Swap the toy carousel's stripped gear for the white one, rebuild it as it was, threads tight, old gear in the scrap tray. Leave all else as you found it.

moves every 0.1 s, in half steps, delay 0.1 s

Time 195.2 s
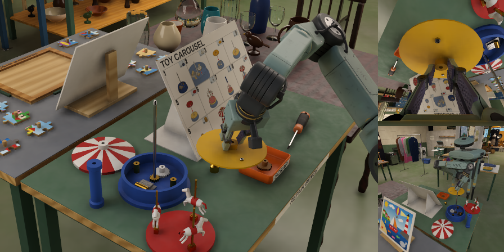C531 R534658506486585550404500474027e589614552

R450398516502462501500
R439404516502462501500
R425416514502460501500
R412428513502460501500
R403448513501462503500
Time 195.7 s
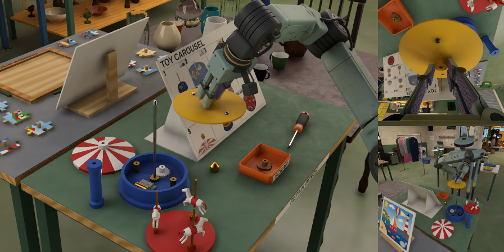C531 R517632510470586542419500441027e590610551

R398470511501466503500
R397496513501474503500
R408516511501482503500
R435526510503488503500
R458526508
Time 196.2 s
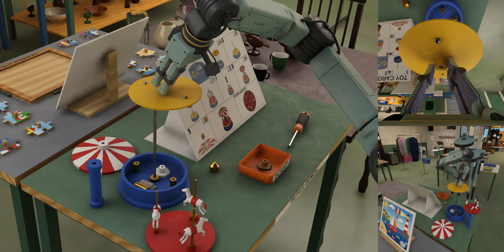C531 R492628514461586534436501424027e581612546

R481518505
hold
R498502499
hold
hold
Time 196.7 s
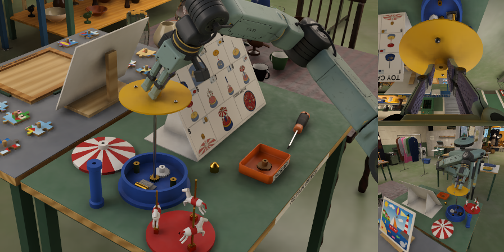C531 R488632514459585534437501423027e579614546

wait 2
R502504501498498499500
R503508499498496499500
R500510500498498499500
R500510500
R500510500
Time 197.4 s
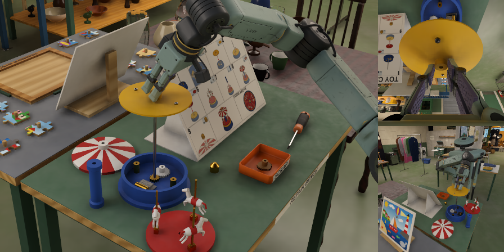C531 R489633514459585532438500422027e579616546

R500510500
R500512500
R500496500
hold
hold
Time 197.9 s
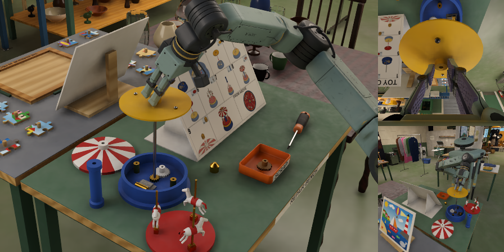C531 R488635515459586532438500422027e579616547

hold
hold
hold
R501488498
R501480498502500501500
R501484498
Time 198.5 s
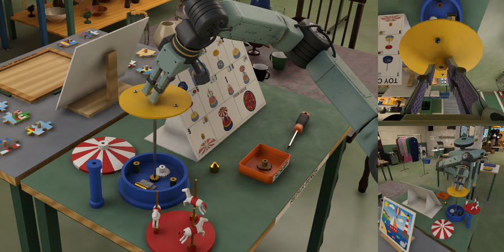C531 R489633514460586532438500422027e579616546

hold
hold
hold
R499504502
R499508502
R499510502
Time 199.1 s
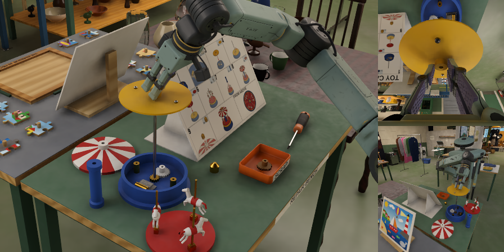C531 R489632514459585533438500422027e579615546

R500508500
R500508500
R502510501
R502510501
R500508500
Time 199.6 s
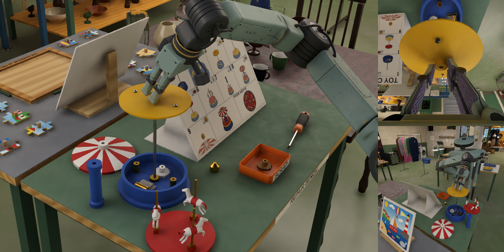C531 R489634514459585533438500422027e579616547

R500508500
R500508500
hold
hold
hold
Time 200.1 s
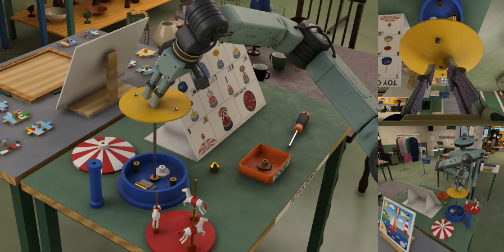C531 R488637515459585533438500422027e579617548

R500516500
R500536500
R500550500
R500556500
R500566500
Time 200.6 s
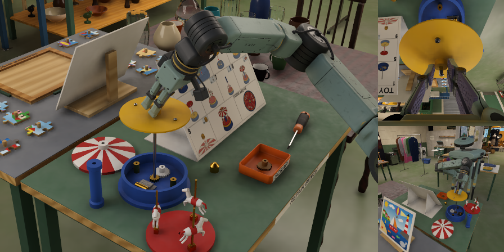C531 R488645515459585533438500422027e579619549

R500578500e495540517
R500586500e496546520
R500586500
R501584498
R501582498
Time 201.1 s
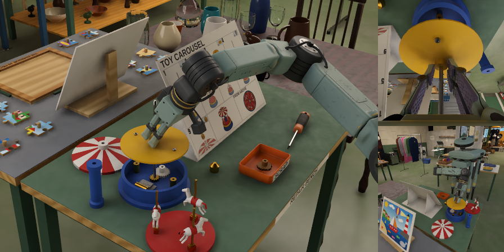C531 R488667515459585533438500422027e579630554

R500570500
R500554500
R502538501
R502528501
R500520500
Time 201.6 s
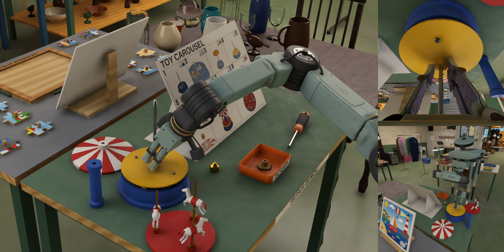C531 R489683515459585533438500422027e579637557

R500514500
R500508500
hold
hold
R500502500500500500517
hold
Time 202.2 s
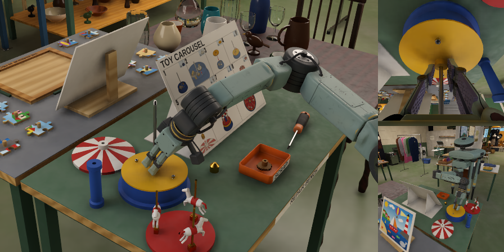C531 R488685515459585533438500422027e579638557

hold
hold
hold
hold
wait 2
R508482492e499496497
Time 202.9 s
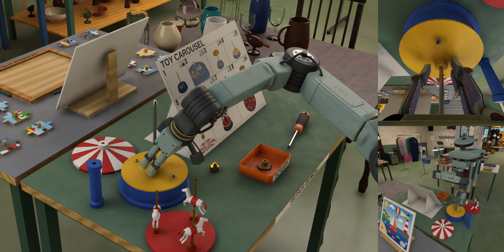C531 R489686515459585533438500422044e579639557

R517464485500500500506e502486496
R524452484e504478495
R528450486500504500500
R539452495500512500500
R553458507501520498500
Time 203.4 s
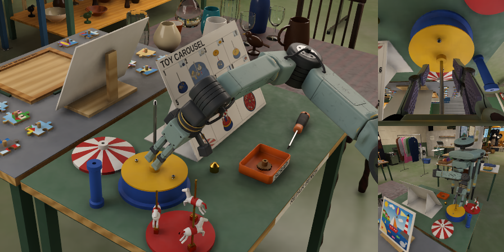C531 R493676511459585533437500422050e580634557

R575466527499534497500
R592476545499546497500
R601486558498556499500
R604496563499562497500e568454514
R605502564497564497500
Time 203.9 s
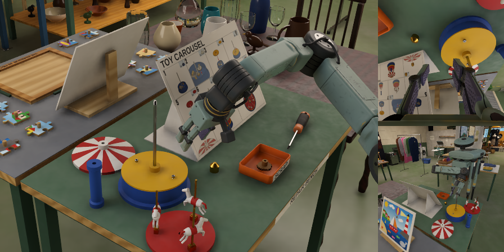C531 R514668520473586544415499448050e591627560

R605506564497564497500
R604510563496566498500
R601514558496566498500
R601514553496566498500e578480507
R600516551496566498500e586466497
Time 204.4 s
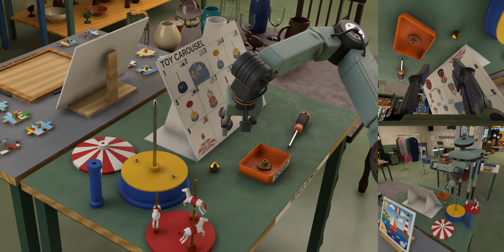C531 R543670536502587549400499506050e611621565

R596516545496566500500e584478496
R594516540496568500500
R588516533495566502500
R584514527494566504500
R576512521494564504500
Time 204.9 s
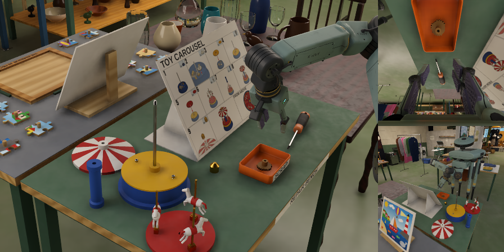C531 R569674548528589535422500563050e634618564

R569512516496564505500
R560510512496564505500
R554508512498566506500
R543506512498564506500
R535504510500562506500e550514489
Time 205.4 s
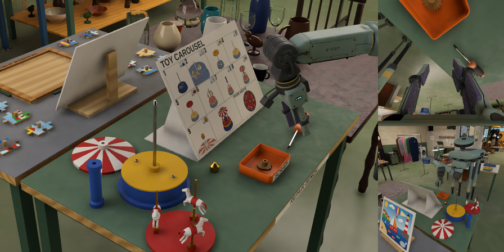C531 R587677552537592510473500596050e653618561

R529504514500562506500
R525504519500562506500
R520504524502564505500e539510486
R516504529503564503500e534514491
R513504536503564503500e531520494
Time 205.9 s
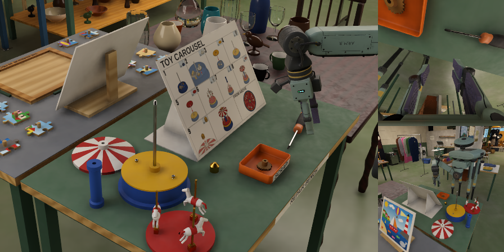C531 R595678557531595489533500594050e666621557

R511506541503564503500e529516493
R509506545503564503500
R508506549503564503500
R508508553504562502500
R509510562504564502500
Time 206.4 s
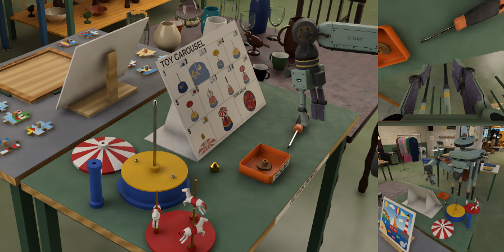C531 R598680568517596476581500558050e673624554

R508510564504564502500
R509512567504564502500
R509512571504564500500
R510514574503562499500e502516505
R509516571503558499500e503522508
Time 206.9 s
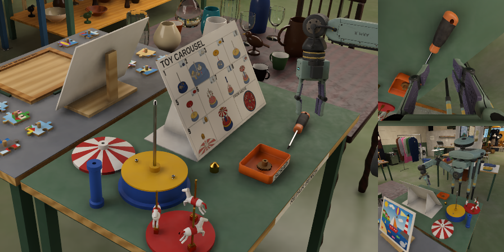C531 R600683586500596473600500499050e675624553

R509518567502554501500
R506516548502540501500
R504512528503522499500
R501506513503510499500
hold
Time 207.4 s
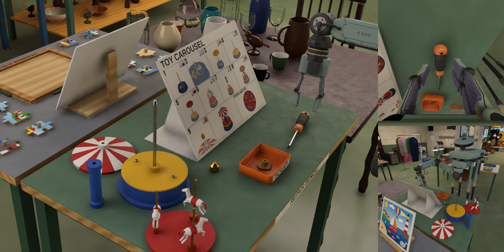C531 R602687601489596476591500458050e675628555

hold
hold
R497518492
R495536487
R493544486
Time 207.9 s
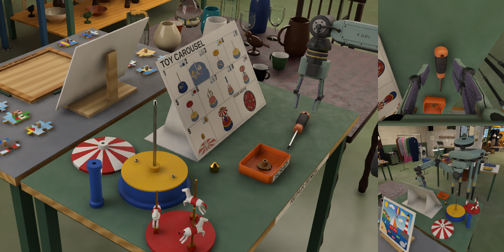C531 R602690601489597477590500457050e675628555

R495542487
R497534492
R498526495
hold
R499504497
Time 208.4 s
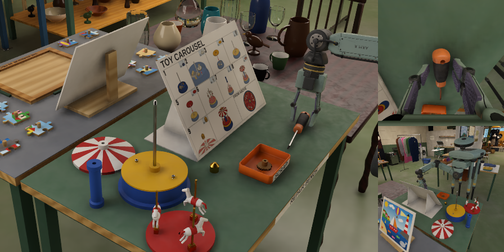C531 R601699598489597477590500457050e677632555

hold
R500500500500500500476
hold
hold
hold
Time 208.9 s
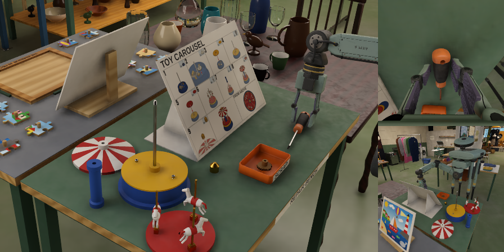C531 R601699598489597477590500457037e677632555

hold
hold
hold
hold
R500500500500500500490
hold
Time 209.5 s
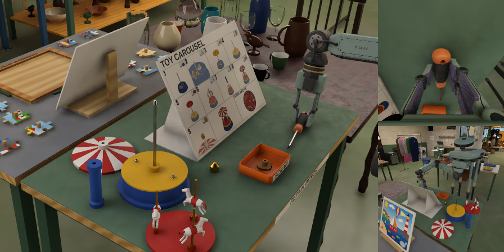C531 R601699598489597477590500457033e677632555

hold
hold
hold
R500480500
R500460500
R501456498505500498500
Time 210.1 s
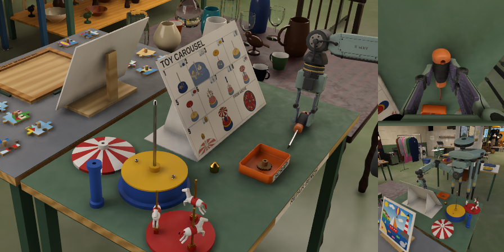C531 R600698598489597477590500457033e677631555

R500458500510498496500e503488493
R500450500522494490500e504496495
R497442501530490485500e503488493
R495438502537488483500e498476490
R491438505542486483500e498478490
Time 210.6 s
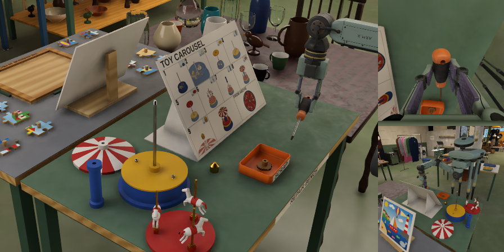C531 R600684598497600492592500461033e677627553

R487442505543484486500e496482494
R480448507542482487500e494490500
R474456506542480487500e490496504
R467462506544480488500e489504511
R461466501545480491500e488496508
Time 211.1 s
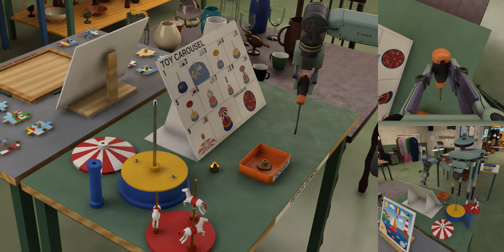C531 R596669600508594533597500476033e676623552

R455470498544480493500e485500511
R454474496544480494500e483510515
R451476492545482497500e480498511
R451478488546486498500
R453480482546488500500e468492515
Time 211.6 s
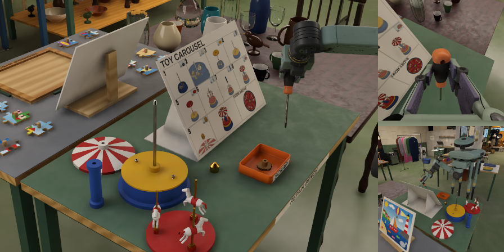C531 R584661599504571571600500495033e671623555

R453482478546488500500e459506524
R455488477546490500500e454496522
R467496482537494500500
R478506484523498501500
R489520491511498500500
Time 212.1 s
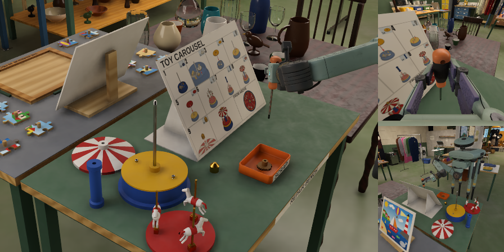C531 R572657594497536593600499504033e660620559

R496530498
R500530500500500500500
R500524500
R500518500
R500514500
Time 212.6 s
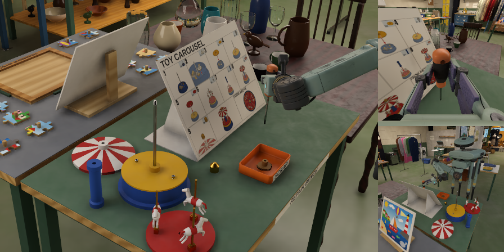C531 R570664593496531595600499504033e656622562

R502510501
hold
hold
hold
R499502502500500500500
hold
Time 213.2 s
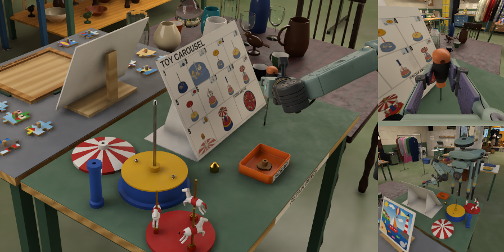C531 R571665593496531595600500504033e656623562

hold
hold
R500500500
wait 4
R500500500500500500505
hold
R499502502491500501500
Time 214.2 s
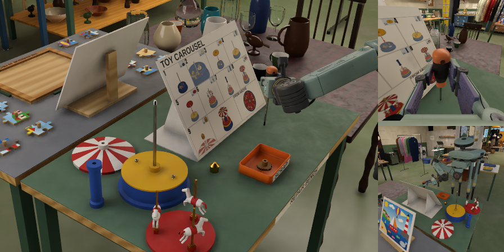C531 R570665593496531595600499504033e656622562

R501506503475500498500
R501508503464500498500
R502508501462500497500
R502510501462500497500
R502510501460500496500
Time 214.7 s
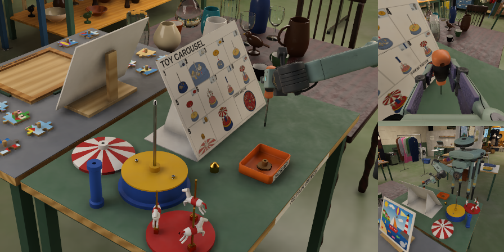C531 R570664593496550586600500504033e660625562

R501510503458500496500
R501510503460500496500
R501510503460500496500
R501510503460500496500
R503510503461500494500
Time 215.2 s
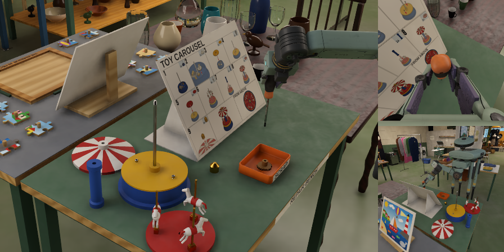C531 R570664594497577564600501504033e662629563

R501510503461498494500
R501510503460498496500
R501510503460500496500e482502507
R501512503461500494500e481488503
R500510504461500494500e479490504
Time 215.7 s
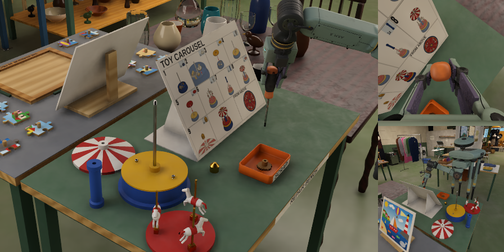C531 R570664595497594533600501504033e658631565

R502510505460500496500e474506511
R503512503460500496500e474506511
R501512503471500496490e478498506
R500510500486500496500
hold
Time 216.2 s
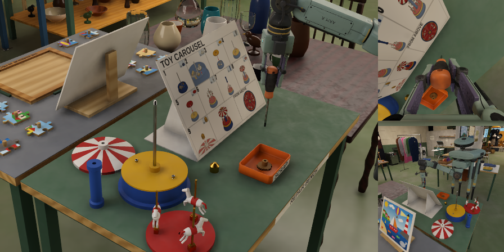C531 R570664596498600502600501504032e653630566

hold
R502510501
hold
hold
hold
